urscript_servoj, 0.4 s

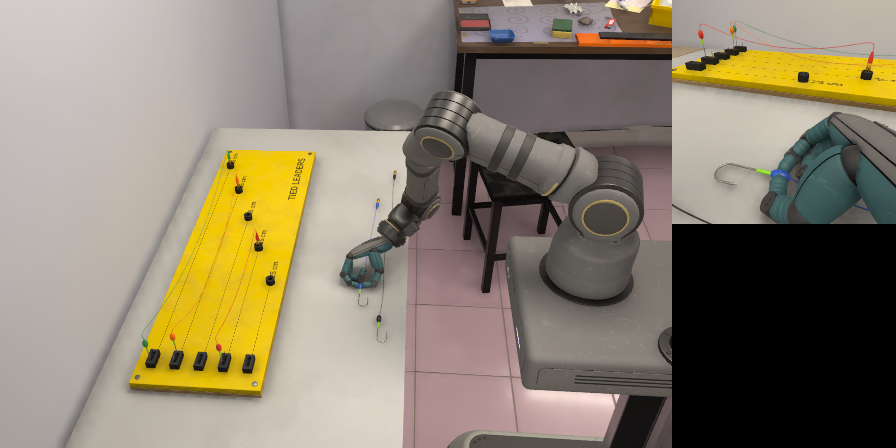R joints 13 66 -29 105 -71 -75 81, 448 -98 -2, 5 69 -72, 100 -7 0, 0, tips 15 30 89, 16 47 90, 6 36 60. Torso joints 590. Base. Camera 364 853 935, 10 -77 -63, -99 -10 -4
servoj([0.2233, 1.1492, -0.4989, 1.8372, -1.2394, -1.3027, 1.4096])
rq_move(255)
set_thumb([0.015, 0.030, 0.089])
set_index([0.016, 0.047, 0.090])
set_middle([0.006, 0.036, 0.060])
set_torso([0.590])
set_base([0.000, 0.000, 0.0000])

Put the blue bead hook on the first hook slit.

servoj([0.2175, 1.1262, -0.5062, 1.8535, -1.2493, -1.3034, 1.4175])
set_thumb([0.015, 0.032, 0.089])
set_index([0.016, 0.044, 0.090])
set_middle([0.006, 0.036, 0.056])
